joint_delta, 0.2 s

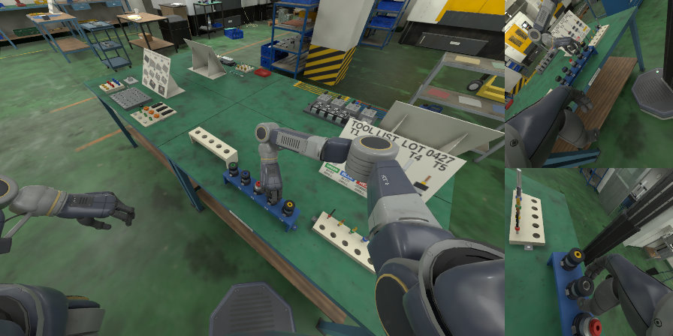R joints 16 79 -98 56 108 -106 -140, 452 -118 145, 0 0 -100, -100 -5 0, 45, tips 15 17 124, 23 77 125, 6 77 125, -10 41 66, -21 39 59. L joints 94 61 -71 96 99 -101 -73, 340 375 225, 0 0 -100, -25 97 0, 40, tips 15 -19 124, 24 -74 125, 7 -74 125, -10 -40 66, -21 -39 60. Torso joints 706. Base. Camera 111 -4 713, 64 -6 -77, -9 -100 0

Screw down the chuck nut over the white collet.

R495507486496507501491499t499500500m500500500r500500500l499500500 L499501501501501500502501t500500500i500500500m500500500r500500500l500500500 B500500500
